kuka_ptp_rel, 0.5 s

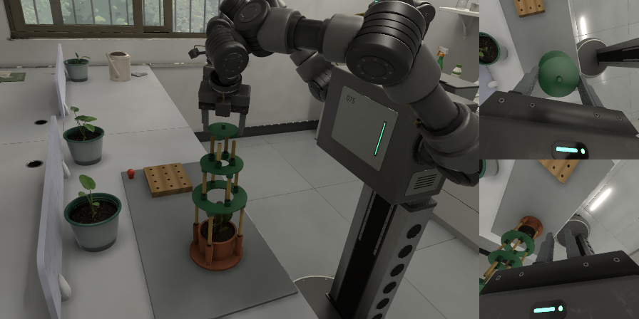R joints 144 34 -126 113 -72 39 20, 460 -280 395, 0 0 -100, -63 -77 0, 22. L joints 130 0 -115 75 -51 57 67, 523 -48 420, -15 -31 -94, -90 43 0, 73. Torso joints 707. Base. Camera 814 666 773, -38 -78 -49, -92 39 8

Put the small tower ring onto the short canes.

L: PTP_REL {A1 -2.21, A2 0.80, A3 0.85, A4 2.42, A5 0.36, A6 -3.58, A7 0.77}
L: GRIP(67.5)
